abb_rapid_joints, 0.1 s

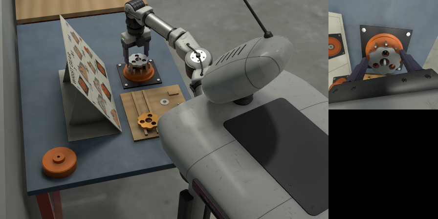R joints 32 105 -97 45 -75 95 11, 912 -102 83, 0 0 -100, 4 -100 0, 81. Torso joints 551. Base. Camera -440 595 1208, 62 -38 -68, -51 -86 2
MoveAbsJ [31.6,105.0,-96.9,45.4,-74.5,95.5,11.3], vmax, fine, tool0;
g_MoveTo 81.2;
Set_torso [551.4];
Set_base [0.0,0.0,0.0];

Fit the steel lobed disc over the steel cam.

MoveAbsJ [31.7,104.8,-97.0,45.6,-74.6,95.2,11.4], vmax, fine, tool0;
g_MoveTo 70.9;
